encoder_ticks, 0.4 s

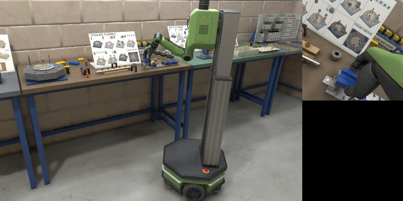R joints 2 30 126 -103 62, 439 -336 938, 8 4 -100, 57 -82 1, 34, tips 15 23 124, 23 72 125, 6 72 125, -10 43 56. Torso joints 749. Base. Camera 215 1677 1472, 8 -91 -41, -99 -10 3
2066,2387,3484,874,2759,34,15,23,124,23,72,125,6,72,125,-10,43,56,749,0,0,2048

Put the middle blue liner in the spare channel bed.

2056,2388,3473,894,2765,19,17,50,115,22,57,121,6,57,120,-10,43,56,749,0,0,2048
